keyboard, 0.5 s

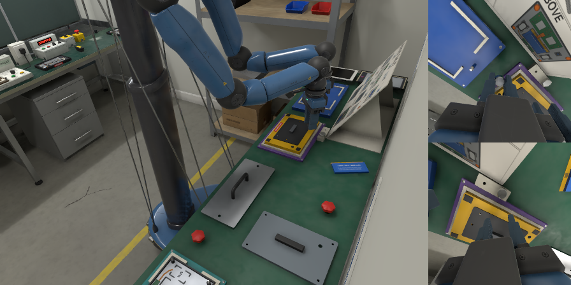R 309 665 937, 0 100 0, 11 0 -99, 35. L 369 663 1061, 0 100 0, 1 0 -100, 20. Base. Camera 1537, -5 61 79, 100 9 0

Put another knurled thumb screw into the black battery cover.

R> d44 f17 s8 e36 L> x10
